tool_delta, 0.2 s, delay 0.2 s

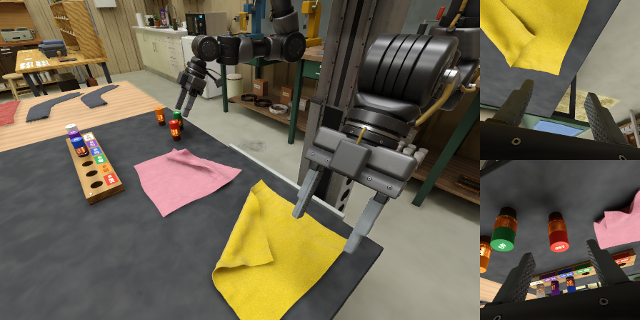R -204 280 708, -45 86 -25, 49 0 -87, 66. L 109 244 193, -36 87 -34, 69 0 -73, 66. Base. Camera 1189, -1 57 82, 100 2 0

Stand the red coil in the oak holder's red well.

R499496551500500500483 L500500500500500500500 B500500500
